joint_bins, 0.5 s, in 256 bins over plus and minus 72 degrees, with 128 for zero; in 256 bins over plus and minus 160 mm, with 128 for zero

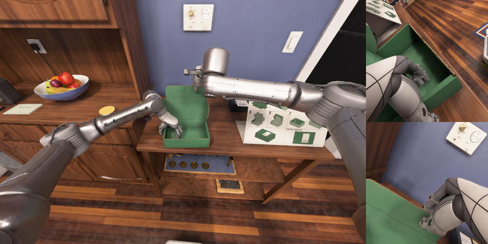R joints 84 44 -69 109 40 -77 85, 743 -14 1073, 27 12 -96, 96 7 28, 0, tips 17 40 134, 25 55 135, 7 56 135, -12 55 132. L joints 57 42 -51 99 83 -77 -31, 649 122 827, -1 20 -98, 0 98 20, 70, tips 12 -8 134, 25 -95 136, 7 -94 136, -11 -95 131. Torso joints 659. Base. Camera 161 7 1367, 75 5 -66, 7 -100 0

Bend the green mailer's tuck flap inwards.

118 128 123 136 89 129 140 0 128 127 127 128 128 128 128 128 128 128 128 128 128 128 128 128 128 128 128 186 128 128 128 128 129 128 128 127 128 128 128 128 126 128 128 128
